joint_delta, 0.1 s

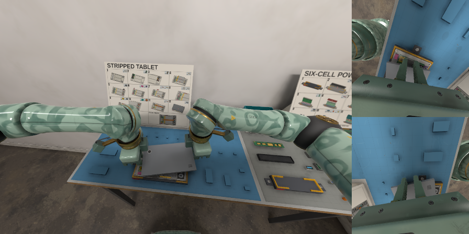R joints 83 27 -81 119 -148 123 131, 404 -77 871, 2 -2 -100, -100 -10 -2, 18. L joints 95 40 -94 128 114 -105 37, 382 135 871, 0 0 -100, 100 10 0, 17. Torso joints 254. Base. Head 0 45. Camera 183 0 1291, 71 0 -71, 0 -100 0

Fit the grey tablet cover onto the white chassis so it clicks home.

R477467507521481514612499 L478532519503486501396499 T499 B500500500 E499500
